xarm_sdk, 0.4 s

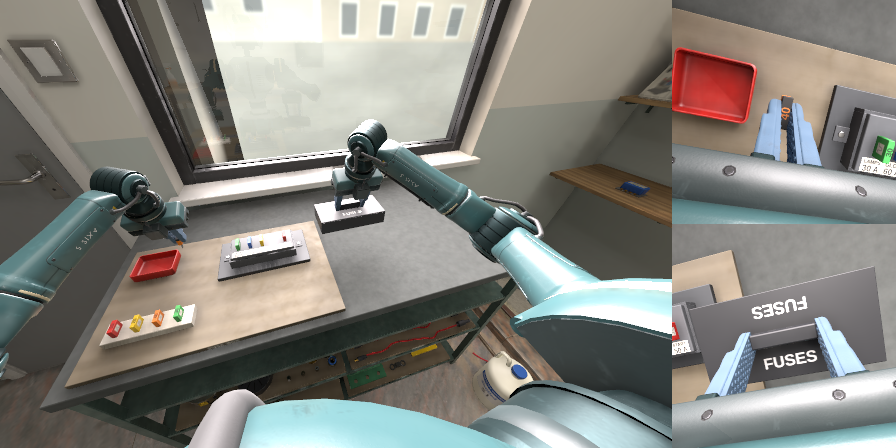R 572 -258 166, 37 -3 -93, -8 -100 -1, 59. L 667 189 112, 37 -4 -93, -9 -100 0, 8. Base. Camera 109 -32 506, 72 -29 -62, -37 -93 0
right.set_servo_cartesian([571.5, -257.9, 166.5, -179.7, -21.6, -4.9])
right.set_gripper_position(456)
left.set_servo_cartesian([667.2, 188.8, 111.7, 179.7, -21.7, -4.9])
left.set_gripper_position(60)
base.move(0.0, 0.0, 0.0)

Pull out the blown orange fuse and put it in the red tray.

right.set_servo_cartesian([571.4, -257.9, 166.7, -179.7, -21.6, -4.9])
right.set_gripper_position(380)
left.set_servo_cartesian([684.2, 270.9, 85.6, 179.8, -21.8, -4.9])
left.set_gripper_position(0)
base.move(0.0, 0.2, 0.0)
